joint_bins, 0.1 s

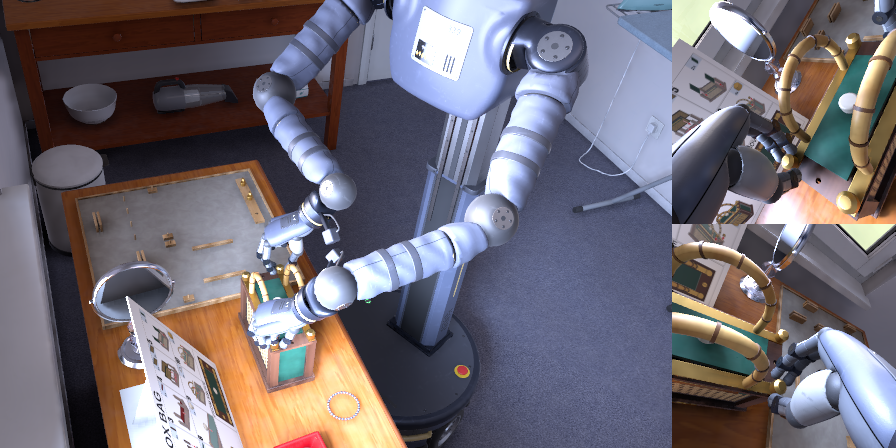R joints 48 11 -83 85 15 -101 114, 506 -39 147, 0 -1 -100, 74 -67 1, 15, tips 15 31 124, 24 61 126, 6 61 125, -10 41 57, -22 40 52. L joints 50 16 -51 50 71 -53 -45, 650 99 148, -1 1 -100, -53 85 1, 15, tips 17 -31 124, 24 -61 126, 6 -62 125, -9 -41 58, -22 -41 53. Torso joints 899. Base. Camera 1247 684 1202, -58 -46 -67, -68 73 9

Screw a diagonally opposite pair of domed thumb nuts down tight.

130 136 123 136 128 143 114 51 128 128 128 128 129 128 128 128 128 128 127 129 128 128 128 121 129 131 142 95 130 177 52 128 128 128 128 128 128 128 128 128 128 128 128 128 128 128 128 128 128 128
